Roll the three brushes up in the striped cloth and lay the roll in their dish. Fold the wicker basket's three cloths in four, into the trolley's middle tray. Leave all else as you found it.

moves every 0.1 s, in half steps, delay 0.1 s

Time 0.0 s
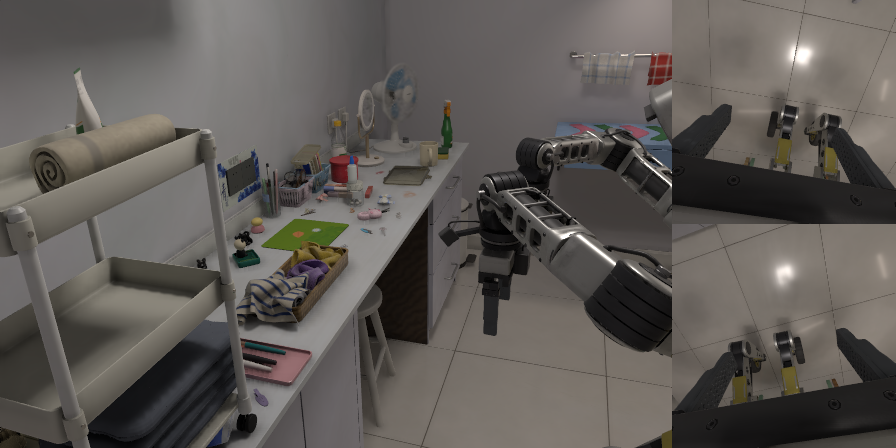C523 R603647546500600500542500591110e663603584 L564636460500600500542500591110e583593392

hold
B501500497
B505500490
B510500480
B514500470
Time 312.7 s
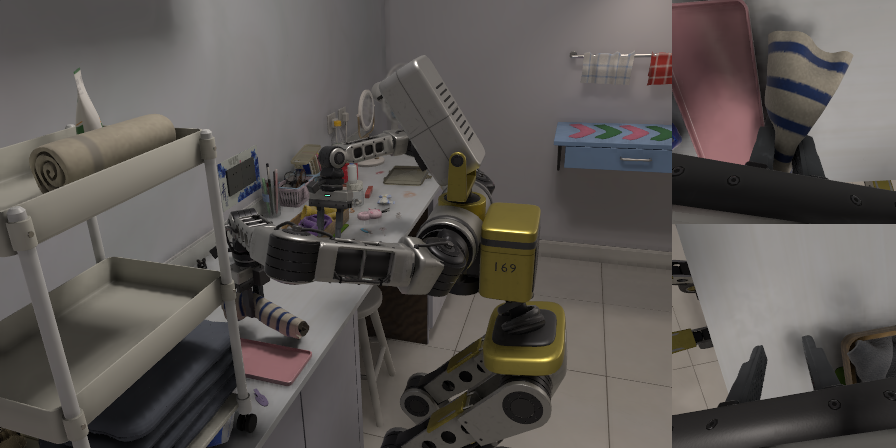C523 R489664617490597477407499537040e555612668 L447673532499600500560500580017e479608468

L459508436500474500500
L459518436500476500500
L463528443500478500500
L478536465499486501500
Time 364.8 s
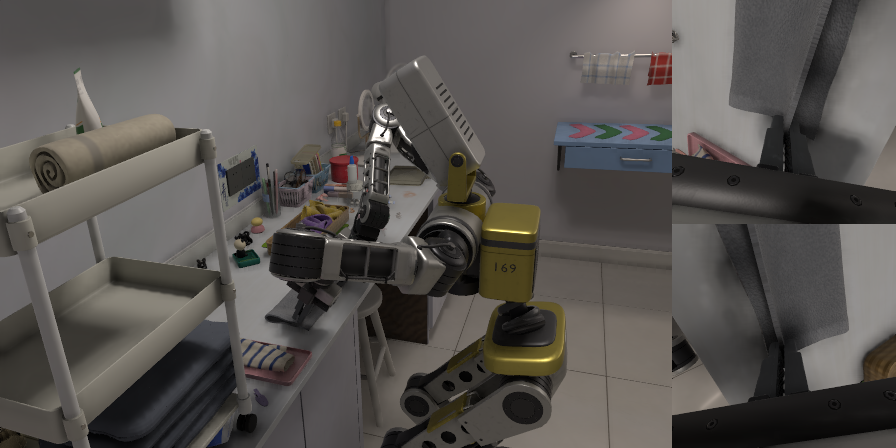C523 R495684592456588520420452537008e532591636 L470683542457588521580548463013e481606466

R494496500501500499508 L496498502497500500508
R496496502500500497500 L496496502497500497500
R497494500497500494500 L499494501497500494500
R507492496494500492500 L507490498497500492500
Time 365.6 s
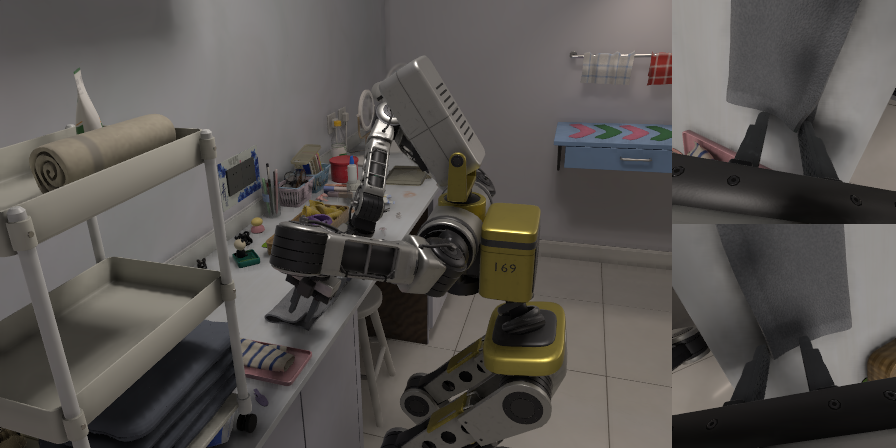C523 R497680591467593517416462539034e534589639 L472679541465593515584538461034e482603466

R501456499488500475503e525496523 L501456499488498475503
R494454503488500475500e519504524 L494454503490500476500
R490456504490500479500 L492456506491500478500
R487464505493500485500 L489464506493500482500
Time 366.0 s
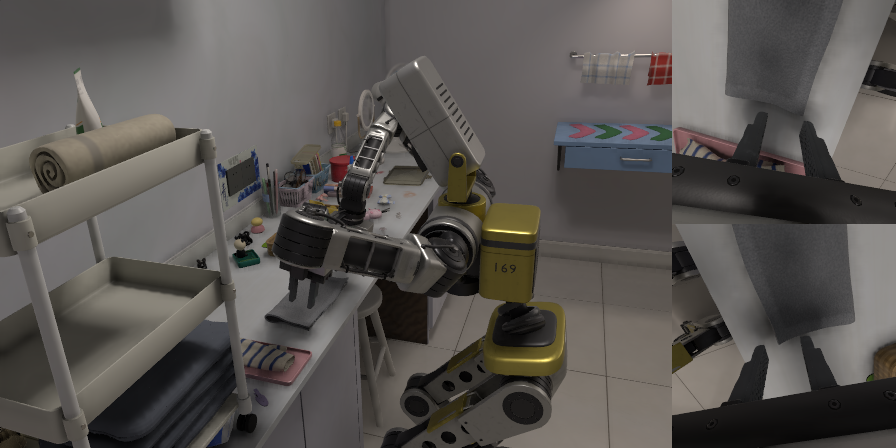C523 R498671591484598509411482542037e539589644 L473670541483598507589518459037e484599467

R487474505494500489500 L487474507494500489500
R492488503 L492488503
L497496500
R500500500
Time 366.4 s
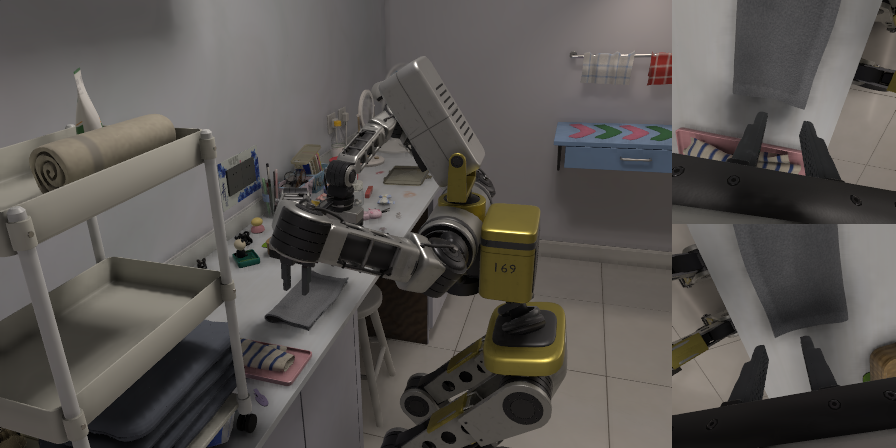C523 R496665592493600504410492542037e540590646 L471664542492600503591508458037e483598470

hold
R500498503 L499500501500498500500
R499494513 L499502501501492499500
R498490526 L499504501501484499503e502494504
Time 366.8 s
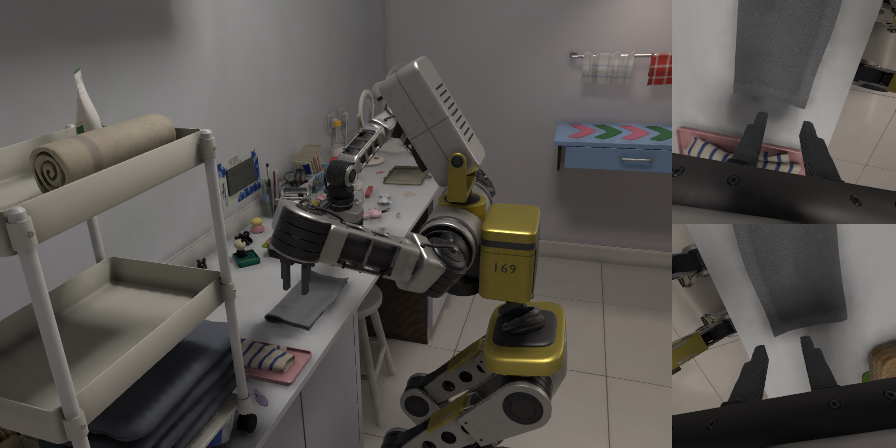C523 R496665592493600505410492542037e540590646 L471664542492600503591508460037e483598470

R497484541 L497506503500476497500
R497478552 L497506503501470496500
R496476557 L494508503503466494500
R497476555e535500525 L494508503503464494500
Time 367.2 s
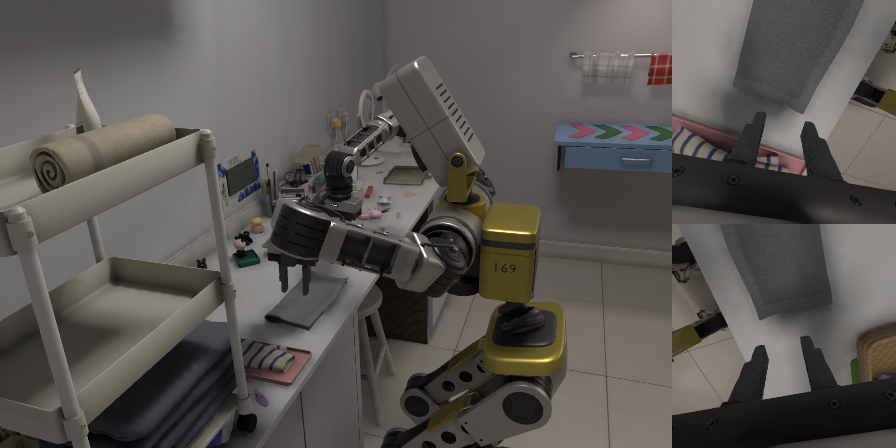C523 R495661602493600504410492542037e545591651 L470666543495600503597506478040e483597471

R497476555 L496508504501464496500
R496476557 L496506504501466496500
R494480558 L496508504501466496503
R497482558 L494508503501466496500e502494504
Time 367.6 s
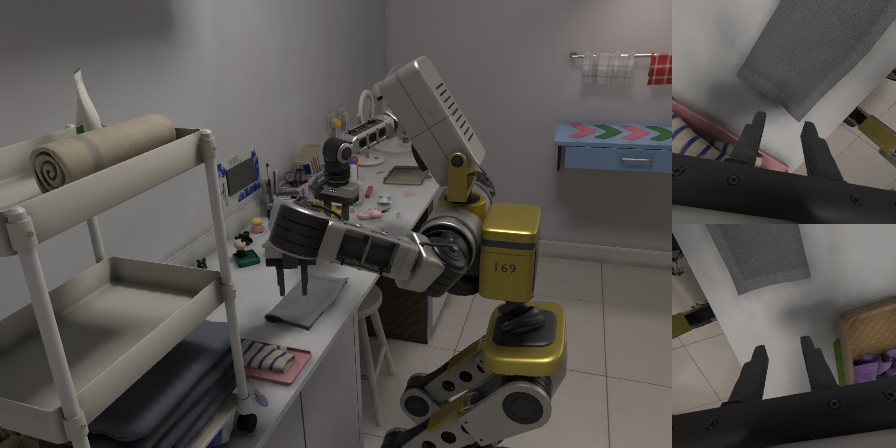C523 R494655614493600504410492542037e553592657 L469667543497600503600502505040e482598472

R497484558500500497500 L494506503501466496500
R496488560 L496506504504466496500
R496492560499500499500e522508515 L496508504503466494500
R497494561499500499500e522506512 L494508503501466496500
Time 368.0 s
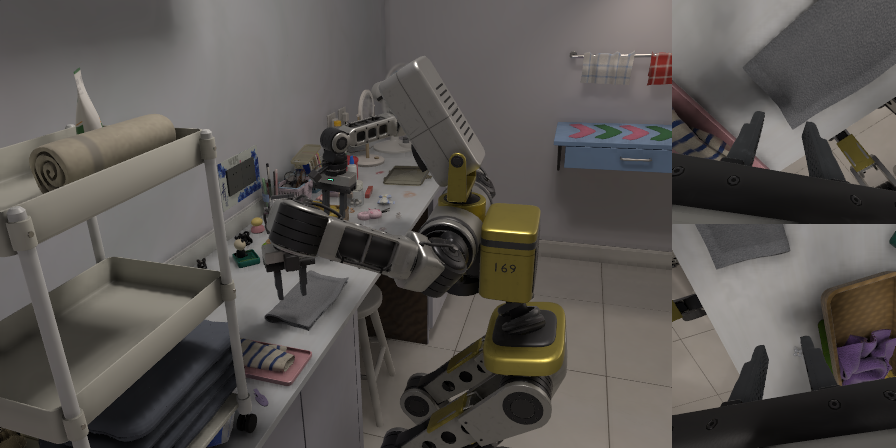C523 R493652627494600504410493542037e558596662 L468669544500600504595499532043e482597473

R497494561500500497500 L496508504501466496500
R496494560500500497503 L496508504501466496503
R494494561 L496510504501464496500
R497494561499500499500 L496512504504464496500
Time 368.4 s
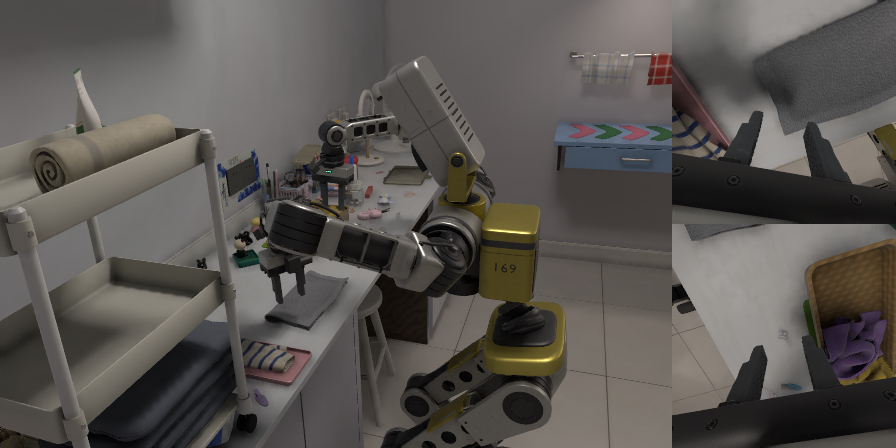C523 R493651641496600503409495542040e562598664 L467671545502600506583495556046e482597474

R497494561498500496500 L494512506504466496500e500498503
R496494560 L493512504501466496500
R496494560499500499500 L494516506501466496500e494510503
R497494561499500499500 L496522504503466494500e489524497
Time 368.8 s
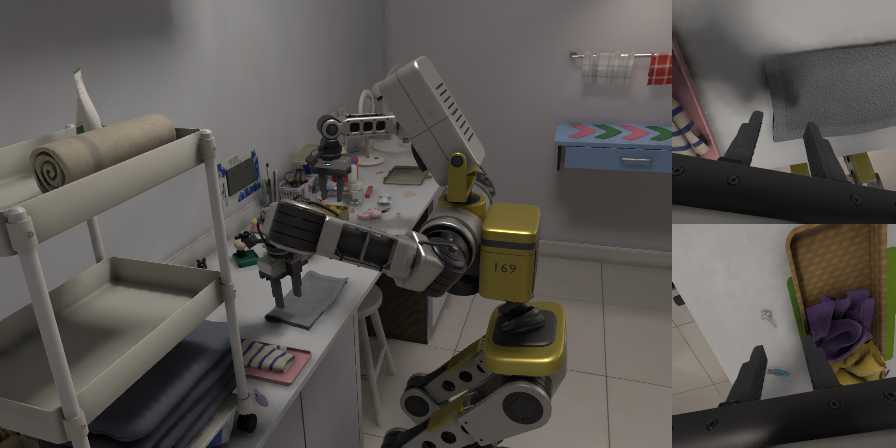C523 R492650654498600501409498542040e563600666 L466673546503600508565492576046e481597475

R497494561500500497500 L494526506503466494500e489522500
R497494558500500497500 L493530507501468496500
R497496547 L493528507501474499500
R497496533 L496520504501480499500
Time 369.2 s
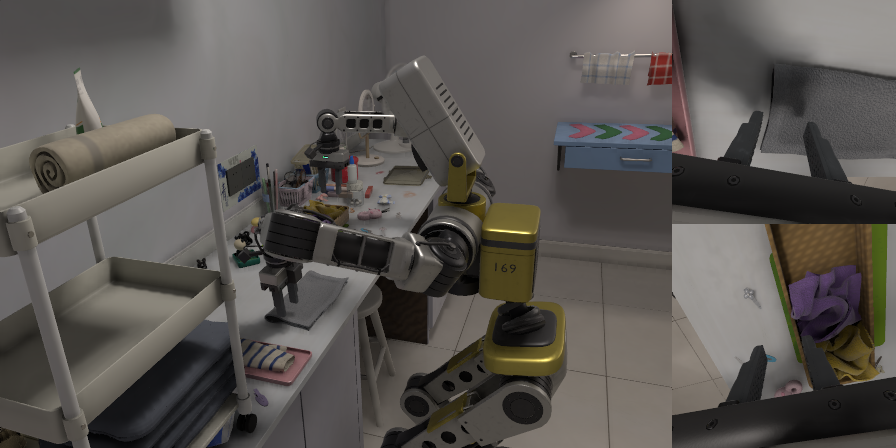C523 R491648667500600500409500542040e563602667 L465680548505599511544489589046e479602475

R498498517500500500500 L499510501501490499500
hold
L500500500500500500500
hold
hold
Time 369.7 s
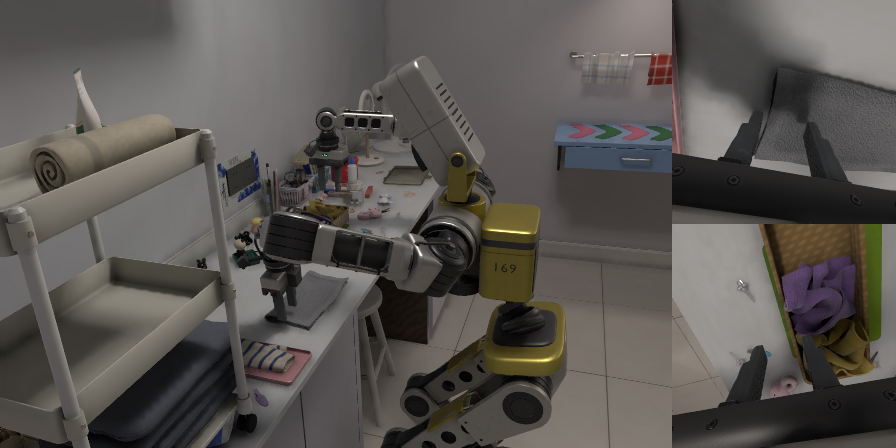C523 R491648671500600500409500542040e562603667 L464682548504599512537488592046e478603476

L500502500
L500506500
L500512500
L500516500e494514500
L501516499e493520499
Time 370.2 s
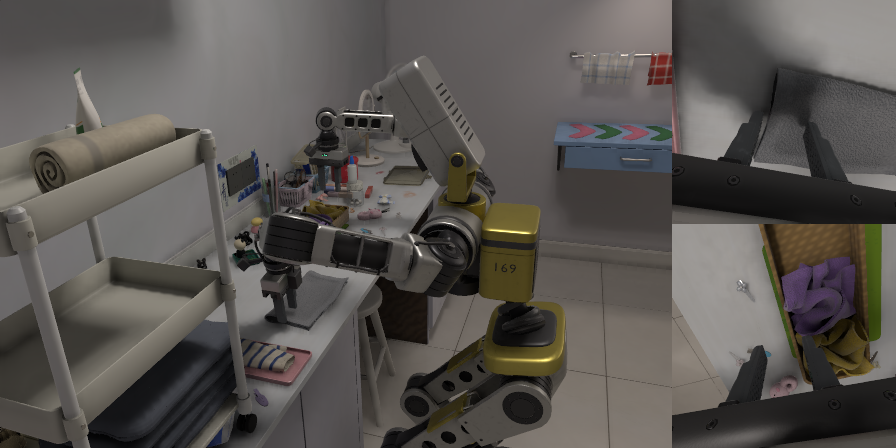C523 R491648671500600500409500542040e562603667 L464683548504599512537488592046e478603476

L501514499e494518497
L500512500e496512499
L500510500
hold
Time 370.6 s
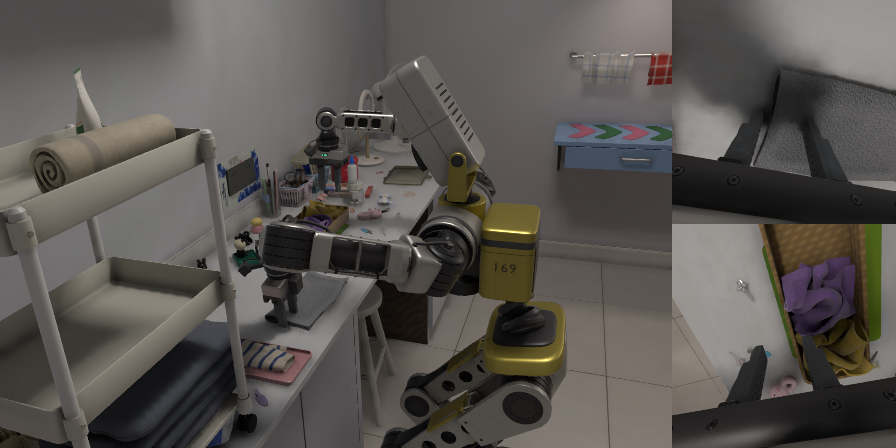C523 R491648671500600500409500542040e562603667 L464686548505599511537488592046e477607475

hold
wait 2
L500502500499500499500
L501502501500500497495
L502502504
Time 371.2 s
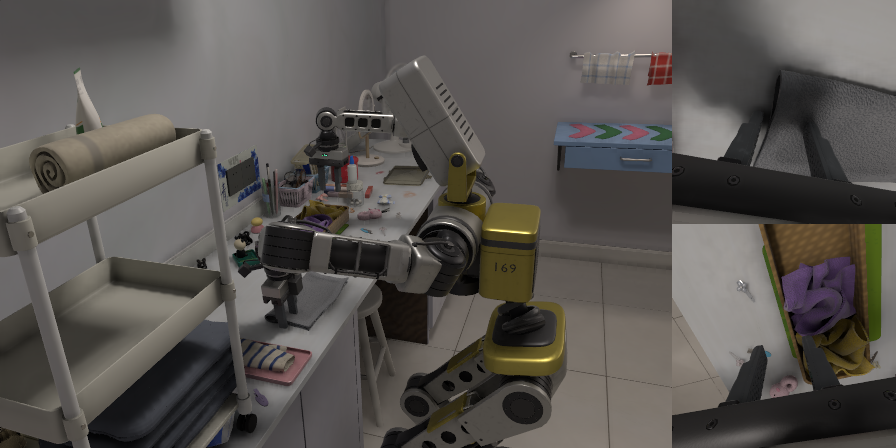C523 R491648671500600500409500542040e562603667 L464687548505599511537488592046e477607476

L502502504503500500494
L503500506504500498500
L503502506506500497494
L503502508508500497500
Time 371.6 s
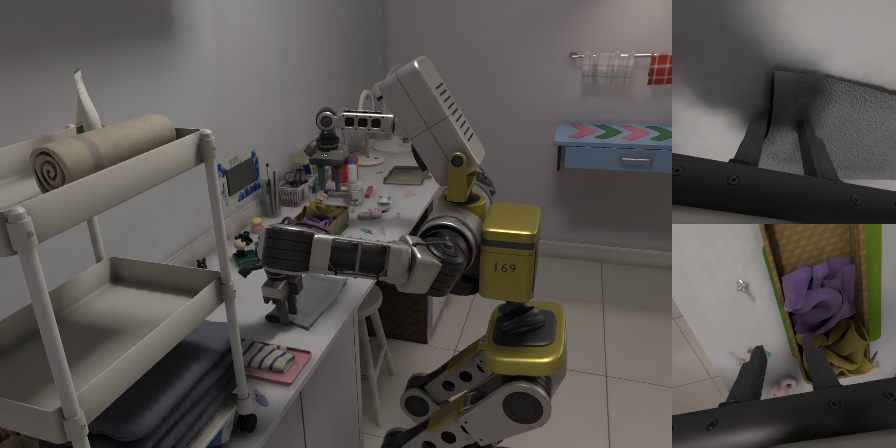C523 R491648671500600500409500542040e562603667 L465687549506599514537485592028e476608475

L503500508508500497494
L503500506506500497500
L503500506504500498495
L503500506
